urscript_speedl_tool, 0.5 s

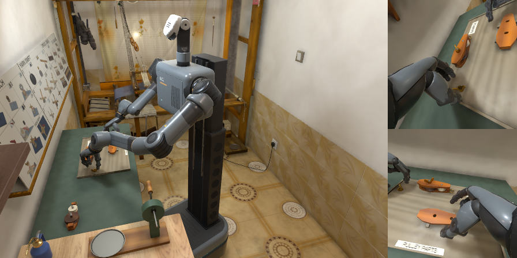R -488 813 1386, 12 87 -49, -99 7 -13, 48, tips 17 2 124, 27 89 125, 6 43 74, -13 40 67. L -515 823 1127, 0 100 -1, 90 0 -44, 46, tips 17 -15 124, 26 -78 125, 6 -79 124, -13 -40 67. Base. Camera 872, 1 47 88, 100 -2 0

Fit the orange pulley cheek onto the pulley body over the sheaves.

speedl(in_tool([-0.013, 0.000, 0.063, 0.00, 0.00, 0.00]), a=5) # right
rq_move(153) # right
set_thumb([-0.002, 0.010, 0.000]) # right
set_index([-0.004, -0.018, 0.000]) # right
set_middle([0.000, 0.000, 0.000]) # right
set_ring([0.000, 0.000, 0.000]) # right
speedl(in_tool([0.012, 0.002, 0.053, 0.00, 0.00, -0.03]), a=5) # left
rq_move(173) # left
set_thumb([0.000, -0.013, 0.000]) # left
set_index([-0.001, 0.015, 0.000]) # left
set_middle([0.000, 0.018, 0.000]) # left
set_ring([0.000, 0.000, 0.000]) # left
set_base([0.000, 0.000, 0.000])
